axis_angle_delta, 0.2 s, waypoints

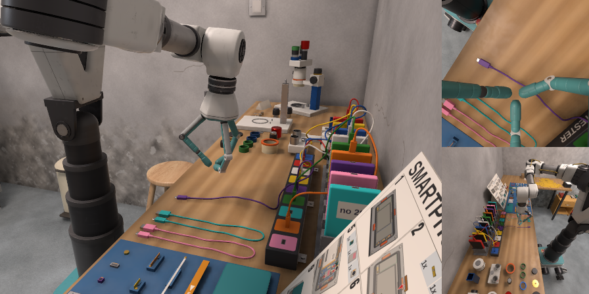R 415 -84 67, -11 1 -99, 99 7 -11, 12, tips 0 -12 168, 11 6 167, -10 6 167. Base. Camera 611 -766 409, -23 90 -36, 97 25 -1

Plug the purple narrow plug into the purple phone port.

position: -4.7 -0.9 -2.0; rotation: -0.16 0.96 0.21 10.0; gripper: 1.2; thumb: 0.0 0.0 -0.1; index: 0.0 0.0 0.0; middle: 0.0 0.0 -0.1
base: 0.0 0.0 0.0
